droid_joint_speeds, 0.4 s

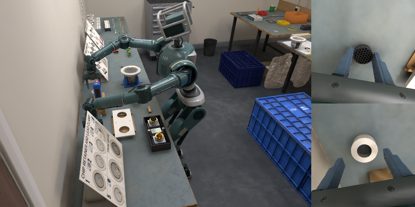R joints 100 16 -116 54 -68 77 124, 605 -148 79, 0 0 -100, -100 0 0, 76. L joints 91 33 -109 50 -77 77 -73, 607 323 26, 0 0 -100, -100 -2 0, 37. Torso joints 326. Base. Camera 474 1422 971, -17 -80 -57, -98 21 0

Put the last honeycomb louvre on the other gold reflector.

[0.00, -0.01, 0.00, -0.01, 0.00, 0.00, -0.01, 0.31, 0.50, 0.62, -0.16, 1.29, -0.07, 0.08, 1.30, 0.72, -0.001, 0.000, 0.000, 0.000]
